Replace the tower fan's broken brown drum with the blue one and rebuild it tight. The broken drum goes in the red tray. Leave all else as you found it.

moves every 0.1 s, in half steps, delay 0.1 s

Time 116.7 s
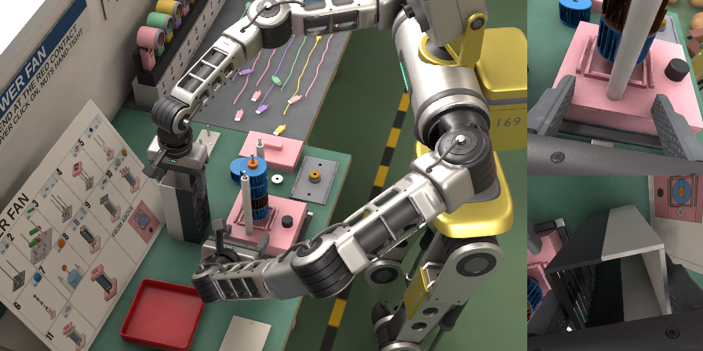C548 R445833541500600500405500531071e492766595 L478851527529542586595500468073e512783455

R498504500500500500519
hold
hold
hold
R500498500 L500506498
R500482500 L502494500
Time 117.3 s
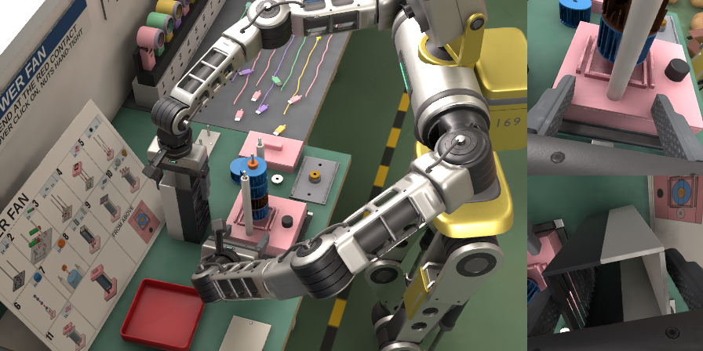C548 R445833541500600500405500531090e492766595 L478851527529542586595500468073e512783455

R500462500 L502478502
R500438500 L504456511
R502420500 L507446521
R514412500 L510448530
R529414498 L511454534
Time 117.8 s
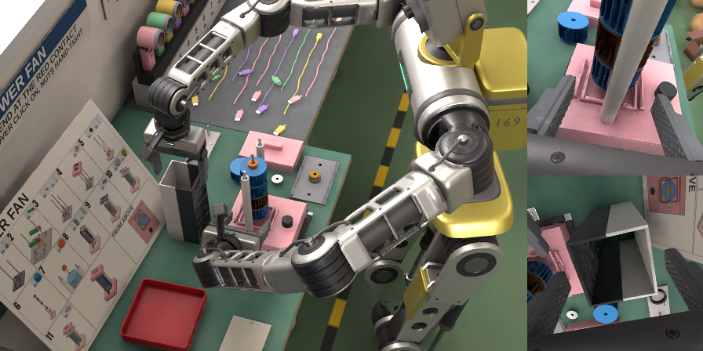C548 R445818541500600500405500530090e492759596 L479841530529543586595500468073e512777451

R551424498 L513460536
R571434497500502500500 L513464536e493474503
R588448495 L509470532e493476505
R594460496 L507478523
R596474496 L504488513
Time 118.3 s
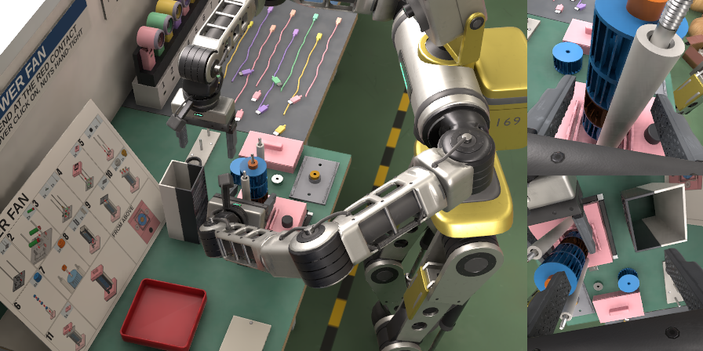C548 R463800540499600499405499531090e493747605 L482832539529543586595500468073e511770451

R592486496
R572510495
R547534497
R522554499
R506564499
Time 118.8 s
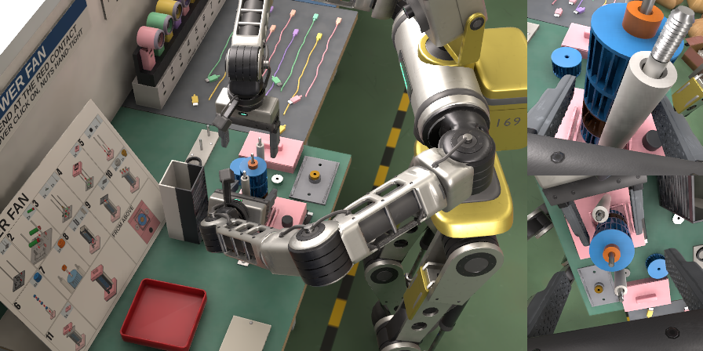C548 R481802539499600500405499531090e494745611 L482831540529543586595500468073e511769451

R500554498
R500536498
R500518500
hold
hold
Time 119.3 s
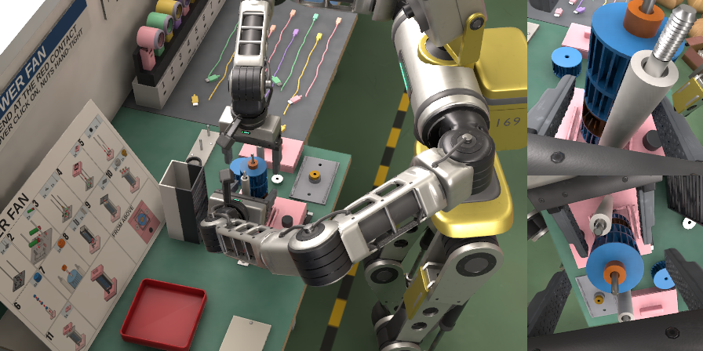C548 R482812539500600500405500531090e493751611 L482831540529543586595500468073e511769451

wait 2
R500500500500502500460 L500500500500500500476
R500500500500502500460
R500500500500500500460
R500500500500498500460
R500500500500500500460
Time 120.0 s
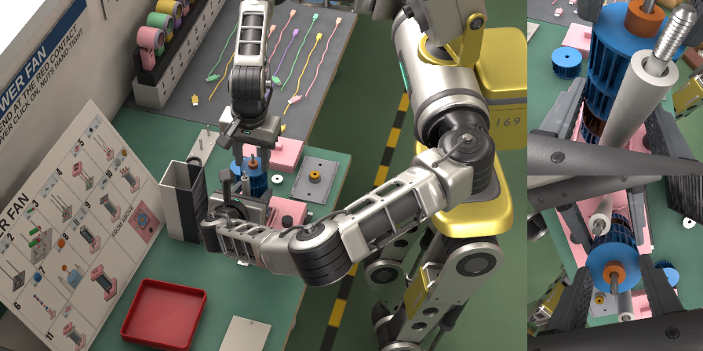C548 R482812539500600500405500532029e493751611 L482831540529543586595500468053e511769451

R500500500500500500481
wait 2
L500502500
L500504500
L500508500
L500514500
R500494500 L500516500
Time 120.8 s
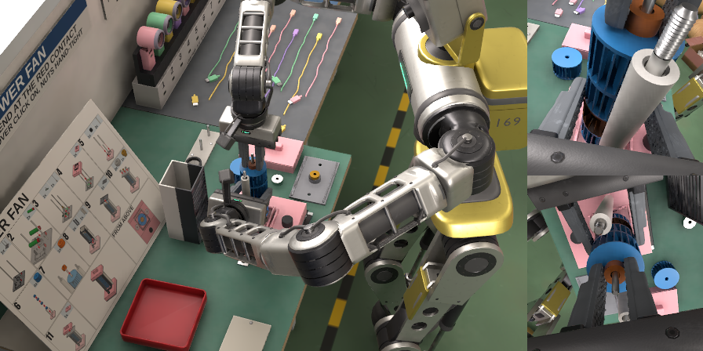C548 R482812539500600500405500531018e493751611 L482831540529542586595500468053e511769451

R500486500
R500476500
R500468500
R500464498500500500500
hold
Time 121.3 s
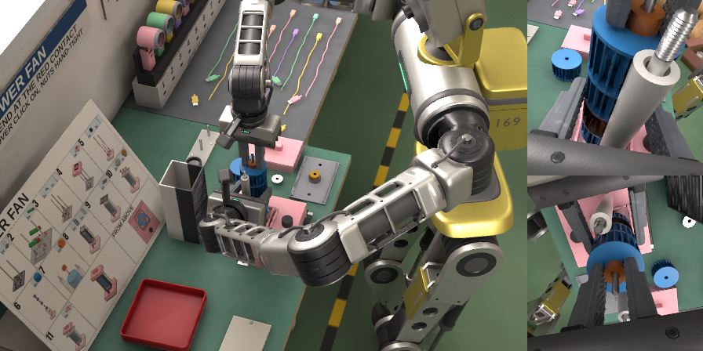C548 R482812539500600500405500532018e493751611 L482830541530541586595500467054e511769451

hold
hold
R500466498 L500528498
R500464498 L500532498
R499462496
R499460496
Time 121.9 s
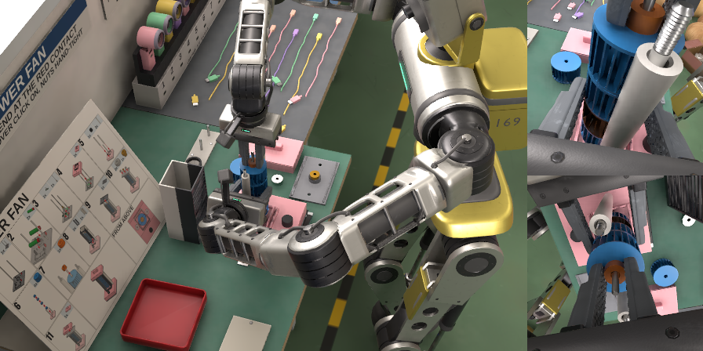C548 R482811540500600500405500532018e493751611 L482830541530540587594500467054e511770451

hold
L502526498
hold
hold
hold
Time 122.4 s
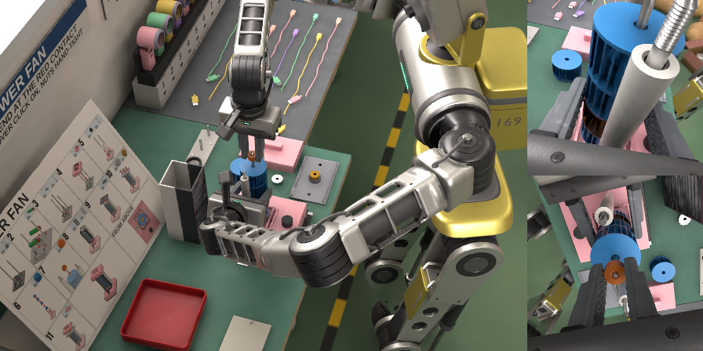C548 R482806539499600500405499532018e493748610 L482831540529540587595501468053e511770451

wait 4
R496502499
hold
hold
hold
R498494500
R498486500
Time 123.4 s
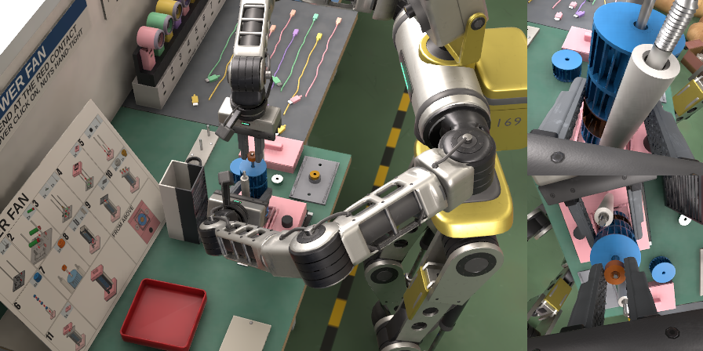C548 R482806539500600500405500532018e493748610 L482831540529540587595500468053e511771451

R498476500
R497472504500502498500
R494472515500510498500
R489476531500516500500 L502524498
R485492558500524500500 L502516498
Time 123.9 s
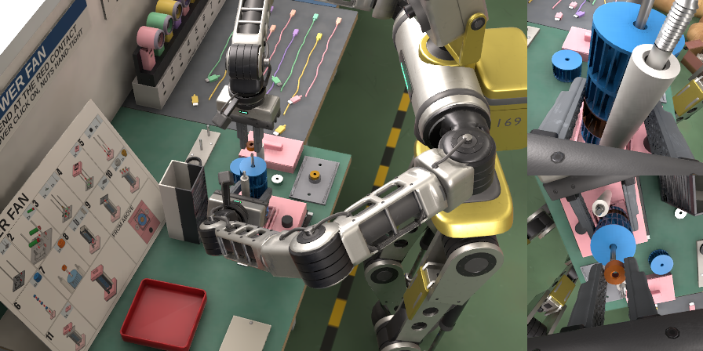C548 R481799541500600500407500536018e494746612 L482831540529540587595501468053e511771451

R481510584500530500500 L502506498
R477524596500530500500 L500484498
R479530596500528498500 L500460498
R481536596502528498500 L500440500
R479538596502528500500 L500436500e503454490
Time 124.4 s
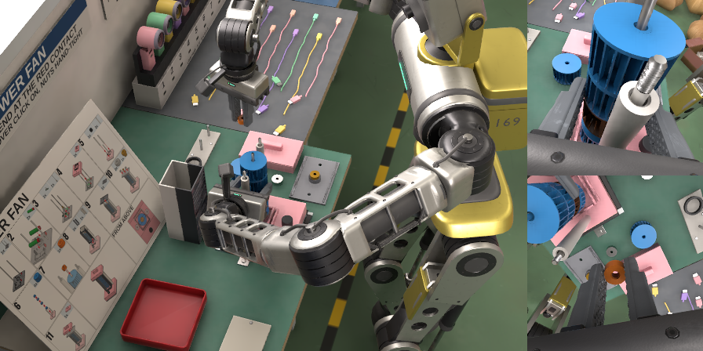C548 R476804565500600499419501559018e499748631 L482825540529542586595500468054e511767450

R480542594500526500500 L498436500
R480546592500526500500 L500436500
R481552586500528500500 L500436500
R481560582502530500500 L500436498
R482568576502530500500e532520539 L500438500
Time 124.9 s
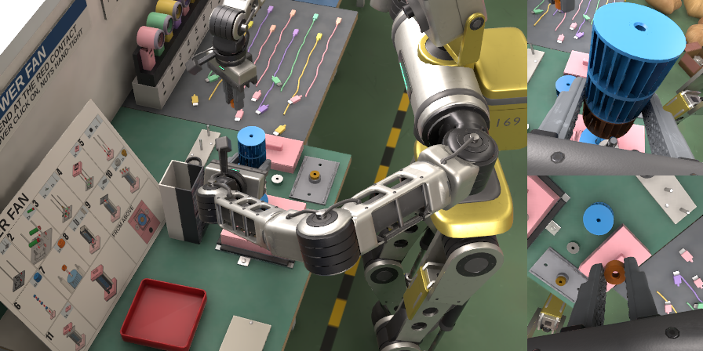C548 R471816589500600500438501578018e508755649 L482808540529543586595500468053e513756447

R485576571500530502500 L500438500e509464495
R487582561500530502500 L500446500e509464497
R488590549500530500500 L500454500
R490596537500530500500 L495466495500494500500
R494598527500530500500 L486474486502486500500
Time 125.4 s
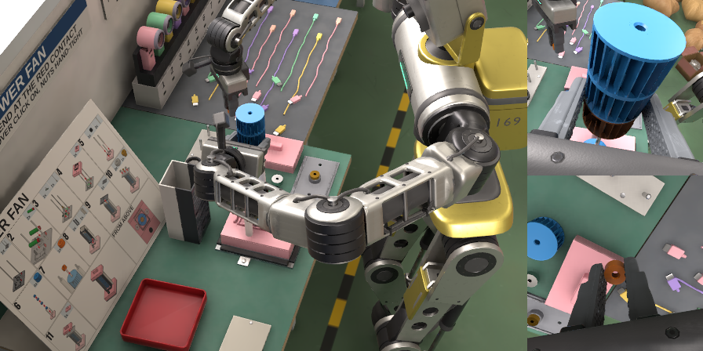C548 R468839606500600500463500593018e515762657 L482793540528543586595500469053e516747446

R498590516502526500500 L474486470502478500500
R499578508502520502500 L460496455500472500500
R498564502500512502500 L448508441500470500500
R500554500 L442518432500468500500
R500538500 L440526428500468500500e524512475
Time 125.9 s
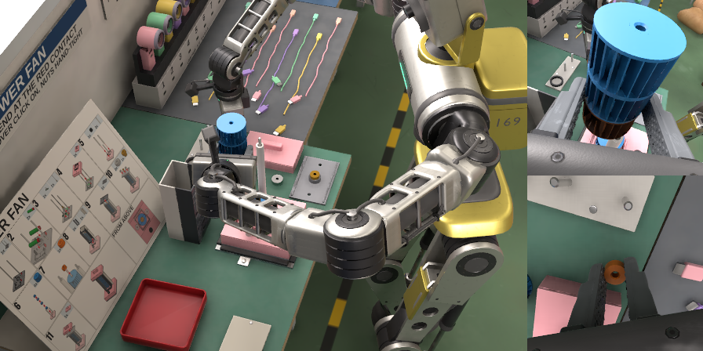C548 R467861609500600500480500598018e514772654 L472791529507542590600500492053e522747439

R500522500 L442528428500470500500
L444530431500470500500
R500506500 L442536432500470500500
L442540432500470500500
L443544435500470500500
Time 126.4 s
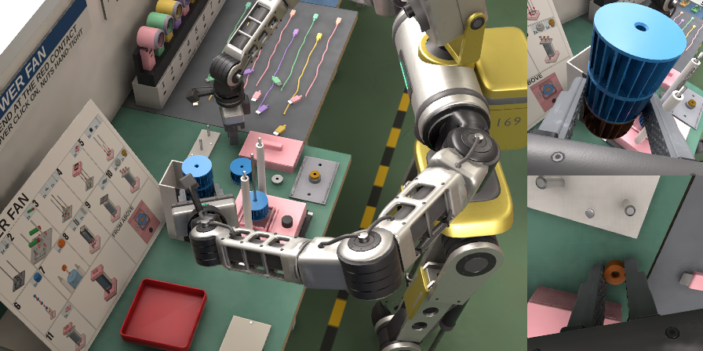C548 R467864609500600500481500598018e513774653 L456800510481542589598500520053e528752433

L447552437500468500500
L450558442500466500500
L456566447500464500500e505532497
L461572453500464500500e502534498
L466578460498466500500
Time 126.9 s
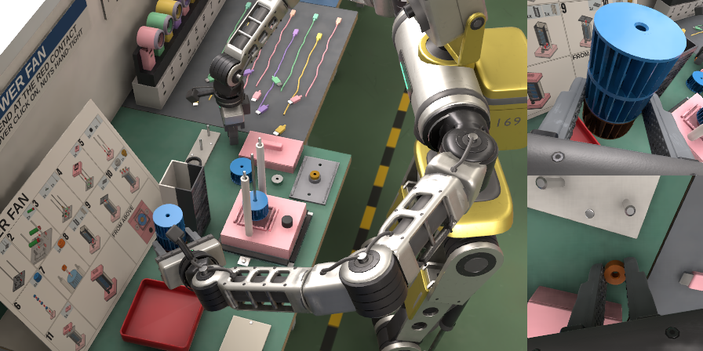C548 R467864609500600500481500598018e513774653 L443815494455542579587500550053e529760431

L471582465498466500500
L478582474500468500500
L483580481500472500500
L488568488500476500500
L495554493500482500500
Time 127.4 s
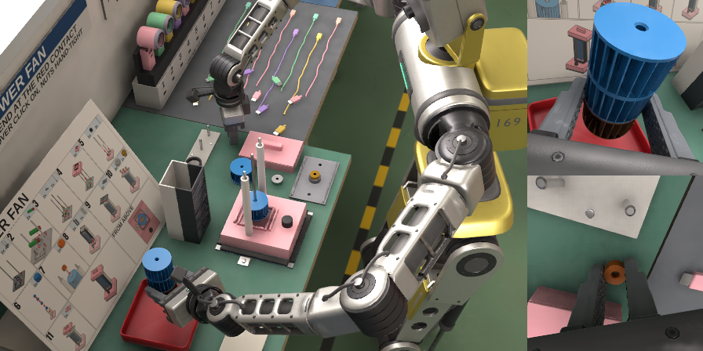C548 R467864609500600500481500598018e513774653 L436837486434542562569500572053e530775432

L498536498500488500500
L498522500500492500500
L498510500
hold
hold
